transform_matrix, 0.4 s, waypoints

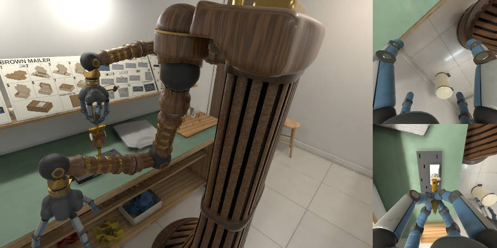R 570 223 303, 0 0 -100, -58 82 0, 6, tips 0 -12 178, 12 -1 178, -1 13 178, -14 2 177. L 306 549 67, 0 0 -100, 0 -100 0, 195, tips 0 110 179, 110 0 179, 0 -110 179, -110 0 179. Base. Camera -283 774 791, 47 -76 -45, -82 -56 10
right matrix: -0.816 -0.577 -0.003 0.570 -0.577 0.816 0.002 0.223 0.001 0.004 -1.000 0.303; gripper: 0.006; thumb: 0.000 -0.012 0.178; index: 0.012 -0.001 0.178; middle: -0.001 0.013 0.178; ring: -0.014 0.002 0.177
left matrix: 1.000 0.000 -0.002 0.306 0.000 -1.000 0.000 0.549 -0.002 0.000 -1.000 0.067; gripper: 0.195; thumb: 0.000 0.110 0.179; index: 0.110 0.000 0.179; middle: 0.000 -0.110 0.179; ring: -0.110 0.000 0.179
base: 0.000 0.000 0.000

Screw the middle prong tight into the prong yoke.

right matrix: -0.990 0.140 -0.002 0.570 0.140 0.990 -0.001 0.222 0.002 -0.001 -1.000 0.304; gripper: 0.000; thumb: 0.000 0.007 0.166; index: -0.014 0.004 0.160; middle: 0.004 -0.012 0.160; ring: 0.011 -0.005 0.160
left matrix: 1.000 0.000 -0.002 0.305 0.000 -1.000 0.002 0.549 -0.002 -0.002 -1.000 0.067
